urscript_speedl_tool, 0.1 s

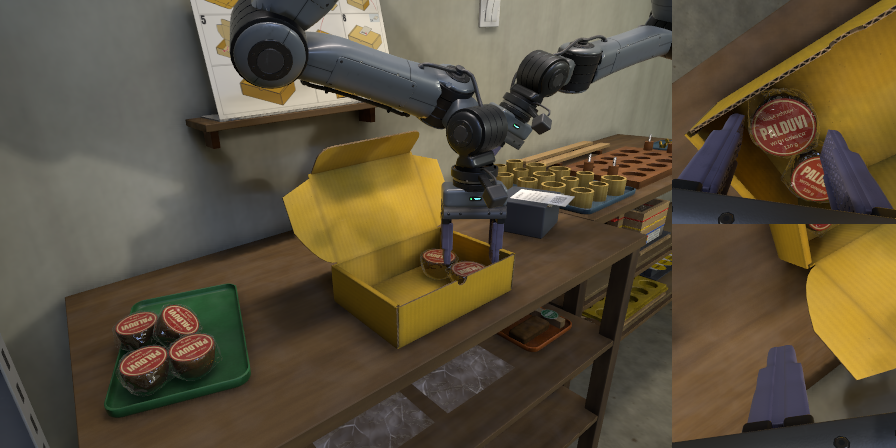R 266 223 834, -54 84 6, -78 -48 -40, 0. L 205 320 638, 0 100 0, -99 0 15, 65. Base. Camera 390, -2 36 93, 100 7 0

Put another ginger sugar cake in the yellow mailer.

speedl(in_tool([0.000, 0.000, 0.000, 0.00, 0.00, 0.00]), a=5) # right
rq_move(255) # right
speedl(in_tool([0.083, 0.098, -0.157, 0.01, 0.02, -0.35]), a=5) # left
rq_move(43) # left
set_base([0.000, 0.000, 0.00])
